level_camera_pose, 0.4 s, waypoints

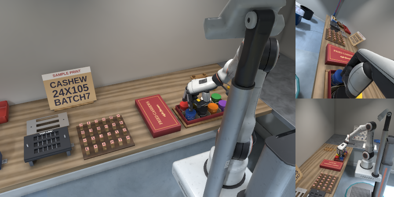R 231 834 1006, -14 99 2, -98 -15 15, 0, tips 30 62 114, 25 66 176, 9 62 105, -15 57 94, -31 55 85. Camera 914, 0 61 79, 100 -1 0
R558709502486599502402485515000t500500500i500500500m500500500r500500500l500500500

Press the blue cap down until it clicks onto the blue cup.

R558709501486599502402486515000i499504501r500500501
